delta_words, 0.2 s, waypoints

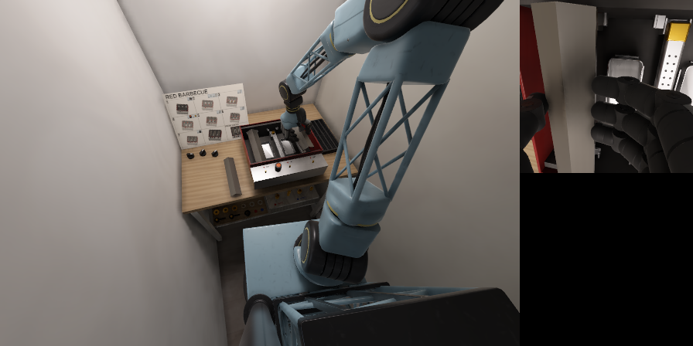R 176 658 646, 18 98 4, -95 18 -25, 49, tips 0 -79 175, 30 -7 164, 0 -7 164, -30 -7 165. Base. Camera 795, 0 84 54, 100 0 0

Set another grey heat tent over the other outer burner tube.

R right 4 down 1 away 1 tipnear 1 tipleft 6 close 15t500522503i500493495m500493495r500493495 B501500500
